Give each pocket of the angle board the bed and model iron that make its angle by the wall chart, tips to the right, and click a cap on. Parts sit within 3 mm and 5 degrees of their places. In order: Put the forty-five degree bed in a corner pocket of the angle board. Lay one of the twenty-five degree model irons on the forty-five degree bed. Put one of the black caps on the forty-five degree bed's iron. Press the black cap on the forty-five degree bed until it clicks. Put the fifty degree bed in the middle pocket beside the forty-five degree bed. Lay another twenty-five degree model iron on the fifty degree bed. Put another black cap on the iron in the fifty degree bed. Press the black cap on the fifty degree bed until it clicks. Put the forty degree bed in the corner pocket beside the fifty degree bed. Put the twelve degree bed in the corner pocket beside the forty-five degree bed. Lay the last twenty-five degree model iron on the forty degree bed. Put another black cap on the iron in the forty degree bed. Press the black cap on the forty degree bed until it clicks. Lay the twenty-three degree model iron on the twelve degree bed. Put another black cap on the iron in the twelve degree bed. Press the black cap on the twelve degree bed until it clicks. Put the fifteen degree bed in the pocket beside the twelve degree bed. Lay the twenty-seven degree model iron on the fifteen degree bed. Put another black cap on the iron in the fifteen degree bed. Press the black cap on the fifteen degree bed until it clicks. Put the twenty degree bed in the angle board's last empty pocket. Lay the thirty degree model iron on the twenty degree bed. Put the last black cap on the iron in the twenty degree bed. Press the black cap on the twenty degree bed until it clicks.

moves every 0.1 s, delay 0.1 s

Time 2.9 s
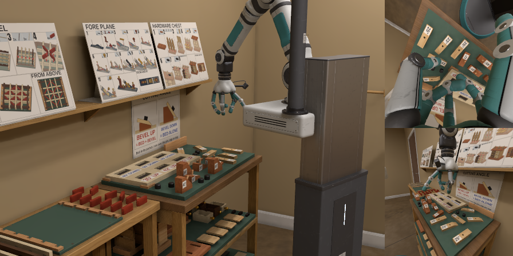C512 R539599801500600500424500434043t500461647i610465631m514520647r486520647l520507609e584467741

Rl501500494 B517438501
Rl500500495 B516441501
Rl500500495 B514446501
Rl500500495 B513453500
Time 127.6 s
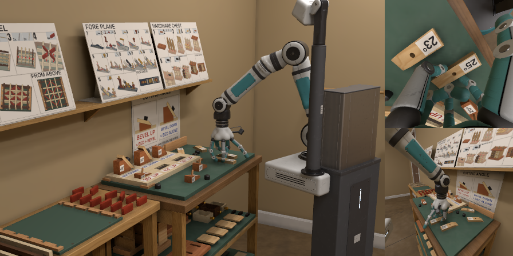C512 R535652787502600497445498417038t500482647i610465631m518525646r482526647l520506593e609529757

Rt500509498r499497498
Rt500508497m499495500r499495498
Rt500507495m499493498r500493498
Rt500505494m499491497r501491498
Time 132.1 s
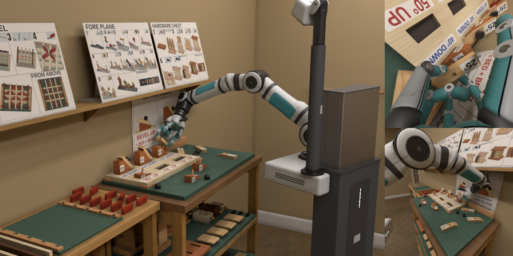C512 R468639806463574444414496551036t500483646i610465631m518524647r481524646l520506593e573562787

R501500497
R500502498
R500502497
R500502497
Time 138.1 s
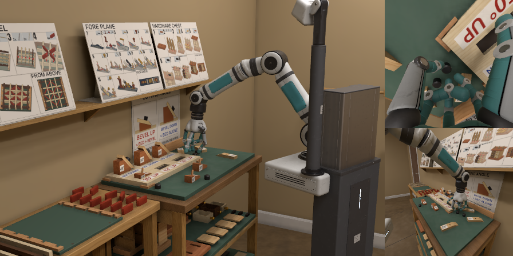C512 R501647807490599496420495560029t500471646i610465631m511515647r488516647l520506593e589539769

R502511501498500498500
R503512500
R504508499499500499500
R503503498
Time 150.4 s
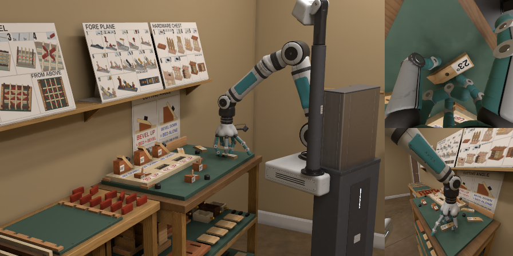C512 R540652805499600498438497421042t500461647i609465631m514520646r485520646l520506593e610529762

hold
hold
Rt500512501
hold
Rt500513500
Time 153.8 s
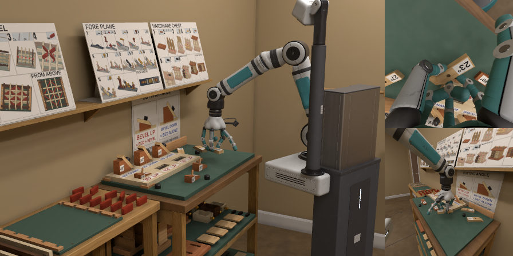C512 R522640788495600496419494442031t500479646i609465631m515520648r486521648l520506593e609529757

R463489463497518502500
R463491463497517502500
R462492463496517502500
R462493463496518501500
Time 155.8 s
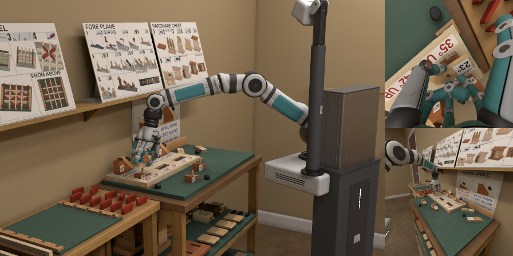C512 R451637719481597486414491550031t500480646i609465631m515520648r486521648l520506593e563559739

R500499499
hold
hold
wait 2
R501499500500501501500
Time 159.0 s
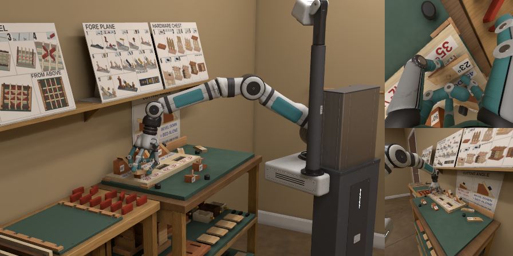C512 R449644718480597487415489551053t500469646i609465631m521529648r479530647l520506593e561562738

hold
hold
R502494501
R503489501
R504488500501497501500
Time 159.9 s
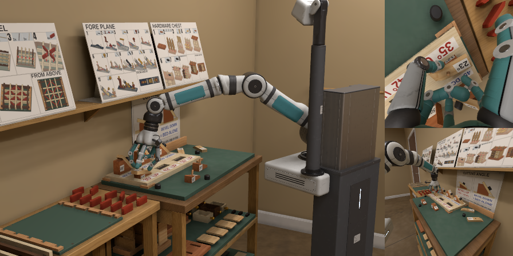C512 R451640717480597487410487541052t500471646i609465631m521530647r479530647l520506593e563560738

R510493487509473502500
R511493485509472502500
R512494485509472501500
R512496484508472501500
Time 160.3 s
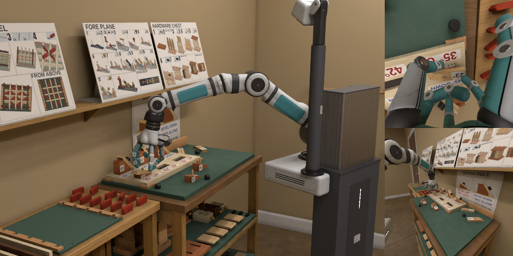C512 R454638712481598492402481502052t500471646i609465631m521530647r479530647l520506593e565557735

R512499484508471501500
R511500484508471500500
R511502484508472500500
R511506485508472500500
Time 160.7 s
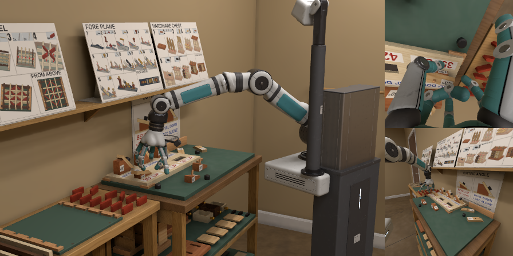C512 R459637705483598496411483459052t500471646i609465631m521530647r479530647l520506593e567556731

R511508485508471500500
R511510485508471499500
R511510486508472499500
R509509488508473499500
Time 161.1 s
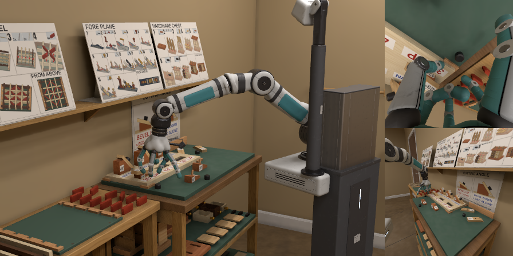C512 R463641699484599501436490424052t500471646i609465631m521530647r479530647l520506593e569556727

R508508489507474499500
R507508491506478498500
R506506493505483498500
R504505495503488499500
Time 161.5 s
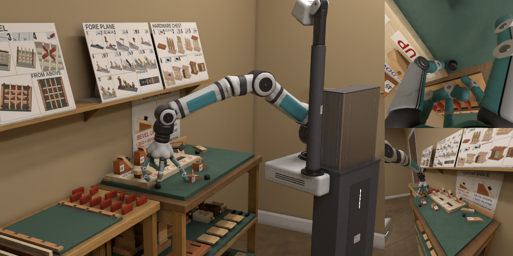C512 R466645694485599505469500405052t500471646i609465631m521530647r479530647l520506593e569556724

R503504497502492500500
R502502499501496500500
hold
hold
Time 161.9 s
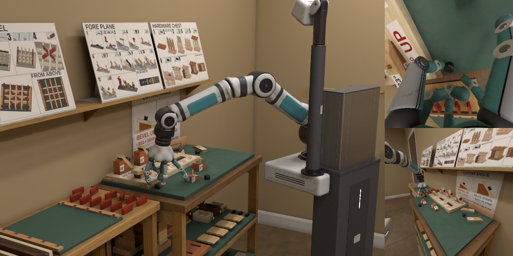C512 R467647692485599507482504402052t500471646i609465631m521530647r479530647l520506593e569557723

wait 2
Rm496494501r504494501
hold
Rm496494501r504494501
Rm496494501r504493500
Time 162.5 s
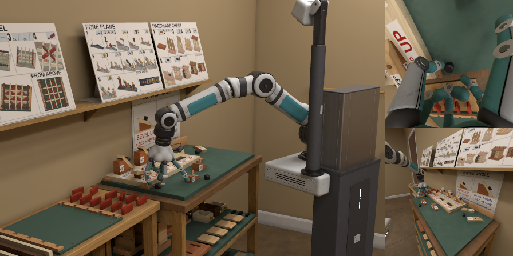C512 R467647692485599507482504402047t500471646i609465631m519527648r481527648l520506593e569557723

Rm495493500r505492499
Rm495493499r506492498
Rm495493498r505493498
Rr503496499
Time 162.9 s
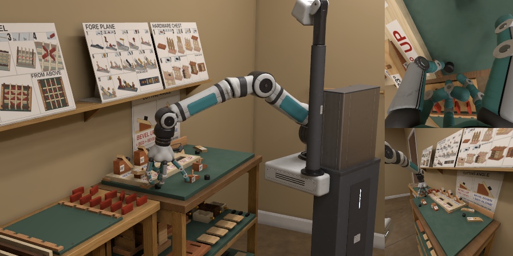C512 R467647692485599507482504402035t500471646i609465631m514520648r486519648l520506593e569557723

hold
hold
R501502501499500498500
R500505501497500495500
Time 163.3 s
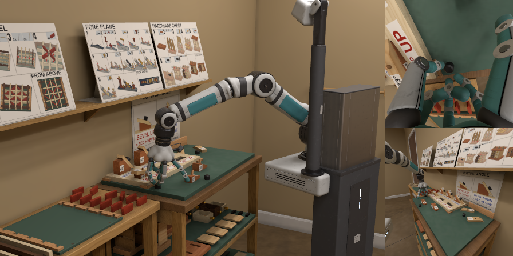C512 R467647692485599507482504402028t500471646i609465631m511515647r489515647l520506593e569557723

R499508501496500493500
R499508501496500493500
R501507502497500495500
R502505503498500497500
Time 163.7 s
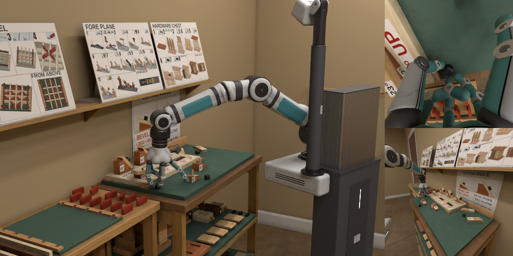C512 R467650693494600502482501402028t500471646i609465631m511515647r489515647l520506593e564562724

hold
hold
hold
Rt500512500
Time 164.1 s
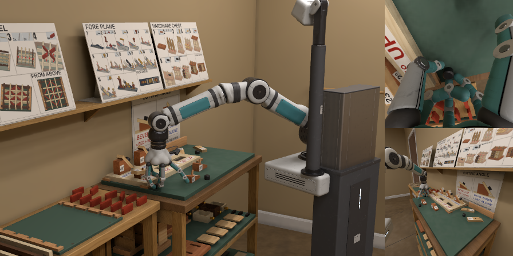C512 R467652693497600500482500402028t500471646i609465631m511515647r489515647l520506593e563563724

hold
hold
Rt500505500
Rt500506499
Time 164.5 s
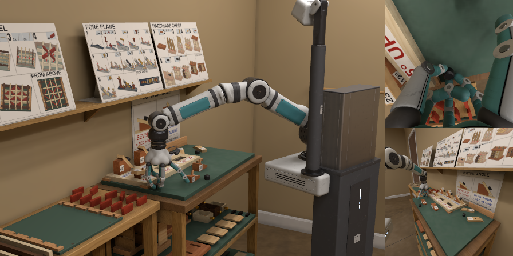C512 R467652693497600500482500402022t500481647i609465631m511516647r489515647l520506593e563563724

Rt500508498m499498500r500498499
Rt500509497m499497500
Rt500509496m498495499r501496498
Rt500508495m498494498r502494498
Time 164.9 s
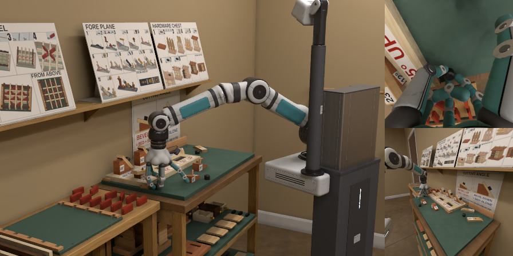C512 R467652693497600500482500402021t500484648i609465631m511517648r489517647l520506593e563563724

Rt500507495m498492497r502493498
hold
hold
hold
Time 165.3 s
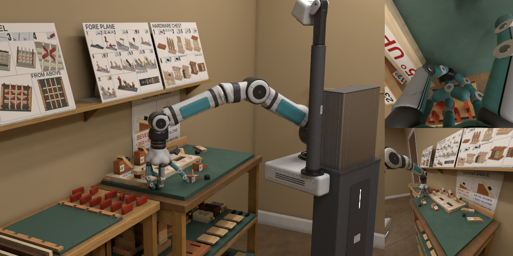C512 R467652693497600500482500402020t500484646i609465631m511516648r489516648l520506593e563563724

hold
R501500502
hold
hold
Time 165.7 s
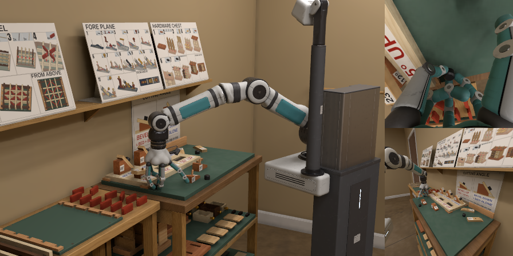C512 R467652693497600500482500402020t500484646i609465631m511515648r489516647l520506593e563563724

hold
R502497500501500502500
R502493500502500504500
R502489500504500507500
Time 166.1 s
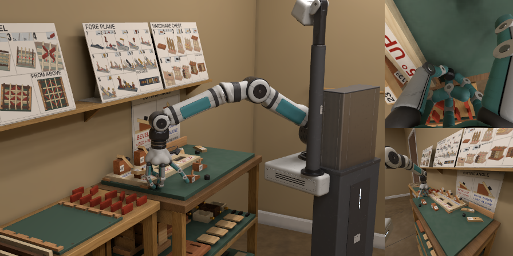C512 R467652694495600501482500402020t500484646i609465631m511515648r489516648l520506593e564563724

R502486500505500509500
R502487499504500508500
R502490499503500506500
R501494500503500504500
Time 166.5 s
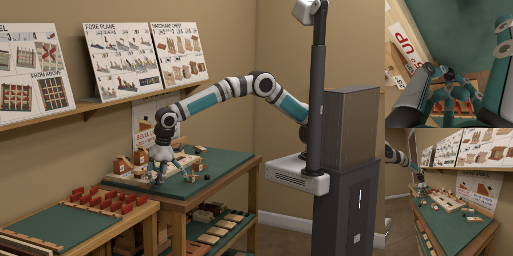C512 R467647694484598507482504402020t500484646i609465631m511515648r489516648l520506593e569557724

hold
R501498500
R501499500500500501500
hold
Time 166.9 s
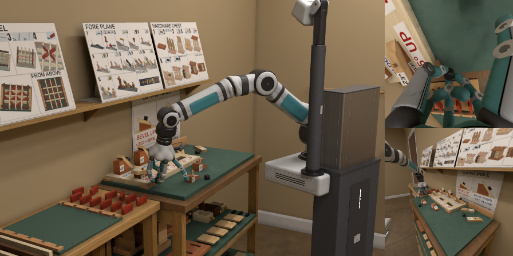C512 R467646694481598509481505402020t500484646i609465631m511515648r489516648l520506593e570555723

hold
hold
hold
R499496505498503500500
R496492511495506501500
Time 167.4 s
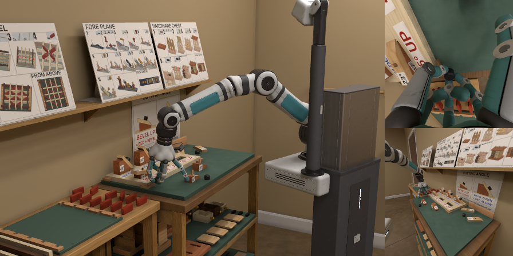C512 R467646694481598509481505402020t500484646i609465631m511515648r489516648l520506593e571555723

R491489518492511501500
R488487523489516501500
R485486529485520501500
R483486533483521501500
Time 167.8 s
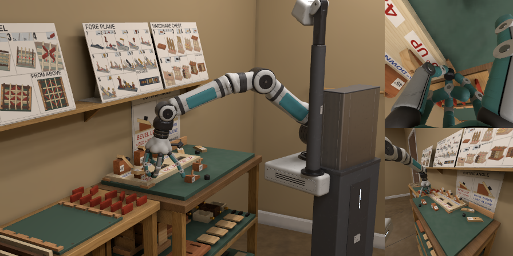C512 R462641701480598499463492408020t500484646i609465631m511515648r489516648l520506593e570554728

R482489534484521500500
R483493531485520499500
R487495525487516498500
R490496520490512498500
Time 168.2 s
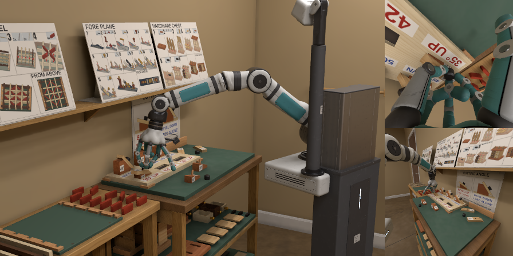C512 R454638714479596483437473427020t500484646i609465631m511515648r489516648l520506593e567555737

R494498513494508499500
R496499508496506500500
R498500504497504500500
R500500503
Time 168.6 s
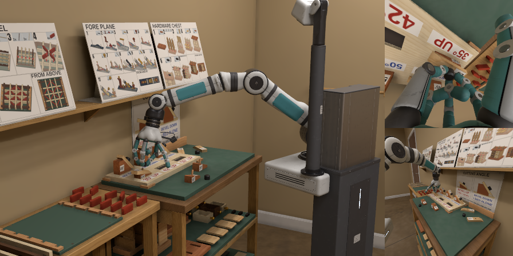C512 R451637719478595477429468438020t500484646i609465631m511515648r489516648l520506593e565557742

R501500502
hold
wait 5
R502499499
hold
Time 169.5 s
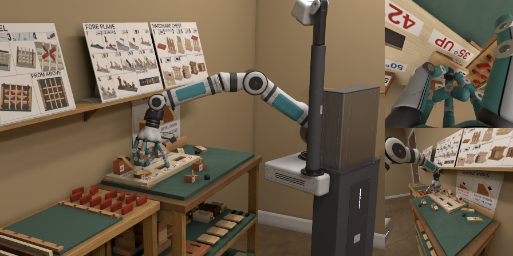C512 R451638720478595476428468438020t500484646i609465631m511515648r489516648l520506593e565557742

R501498499
hold
hold
R501500500
R501501499
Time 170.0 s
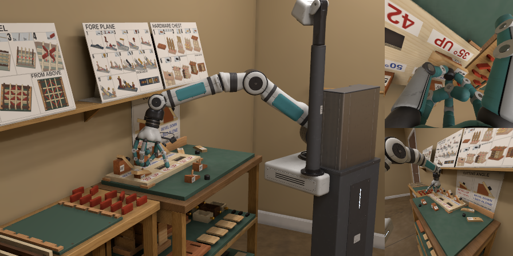C512 R451638720478595476428468438020t500484646i609465631m511515648r489516648l520506593e565557742

R501502499
R501502499
R501503499
R501503499
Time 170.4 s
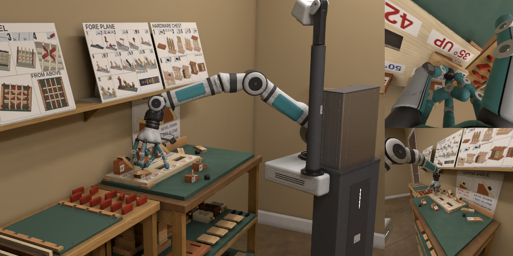C512 R450639719478595476428468438020t500484646i609465631m511515648r489516648l520506593e564558742

R501503499
R501502500
hold
R501499500
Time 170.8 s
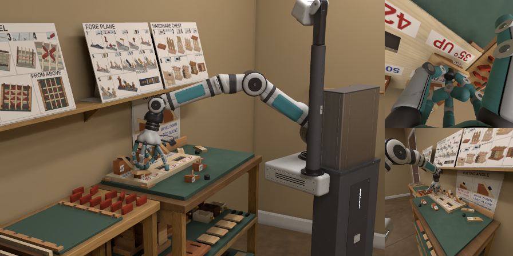C512 R450641719478595476428468438020t500484646i609465631m511515648r489516648l520506593e564558742

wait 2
Rt500491498m504506500r496506500
hold
Rt500491498
Rt500488499r498503500
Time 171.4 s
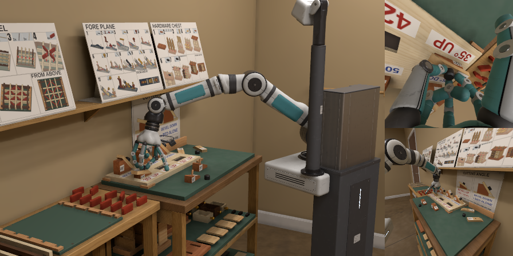C512 R450641719478595476428468438028t500479644i609465631m513518647r487518647l520506593e564558742

Rt500484502m500500499r500500499
Rt500487502
Rt500493502
Rt500498501r500499500
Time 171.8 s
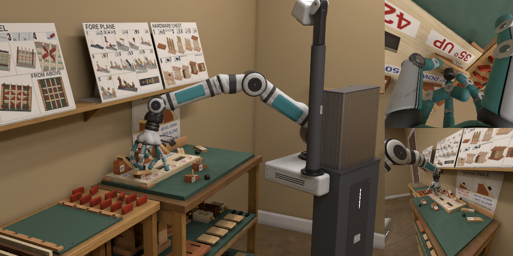C512 R450641719478595476428468438042t500463645i609465631m515520647r485520647l520506593e564558742

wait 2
R502493501
R503488502500501500500
R504486502
R507488502501500498500
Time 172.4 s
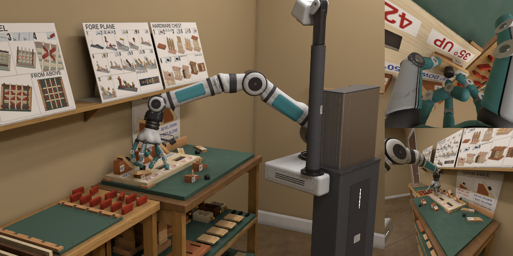C512 R450639719478595476428468439043t500461646i609465631m514520647r485520647l520506593e564558742

R514494502503499494500
R519499501504499491500
R514503499
R506505498501500497500
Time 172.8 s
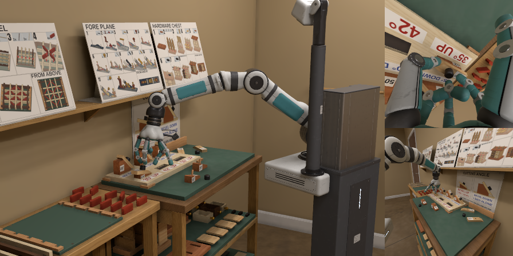C512 R455636720485597480426475437043t500461646i609465631m514520647r485520647l520506593e565556742

R501508498
R500509498
R501508498r499502501
Rr497505503
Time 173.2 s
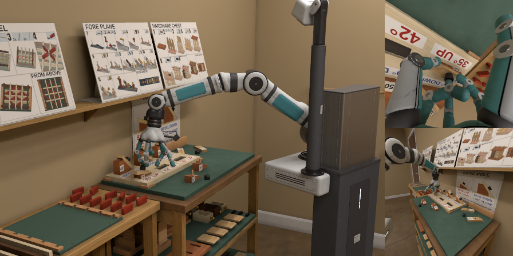C512 R456638720487597480426477437041t500461646i609465631m514520647r487517645l520506593e564557741

Rr497506504
hold
R503506499
Rr496506504
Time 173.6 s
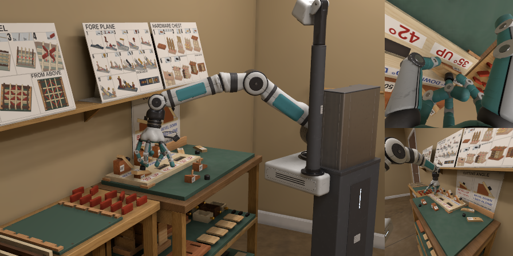C512 R456638720486597480426477437041t500461646i609465631m514520647r487518645l520506593e564557741

R503504499
R503499500
R503494501r496506504
R503490502r496506503
